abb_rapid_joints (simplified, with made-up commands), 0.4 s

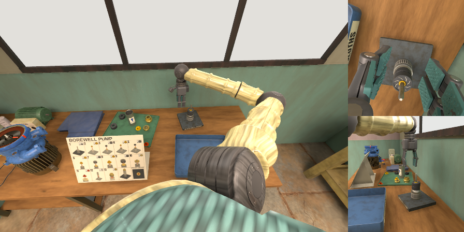R joints 138 107 44 109 77 95 -33, 483 -722 222, -1 0 -100, 65 -76 -1, 53. Torso joints 728. Base. Head -55 45. Camera 97 -94 849, 40 -56 -72, -82 -57 -1
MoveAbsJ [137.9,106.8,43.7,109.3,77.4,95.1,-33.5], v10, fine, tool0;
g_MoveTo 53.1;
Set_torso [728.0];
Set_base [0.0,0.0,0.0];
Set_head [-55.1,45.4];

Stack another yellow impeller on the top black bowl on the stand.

MoveAbsJ [139.0,93.6,31.6,109.9,83.6,82.7,-22.4], v300, fine, tool0;
g_MoveTo 31.0;
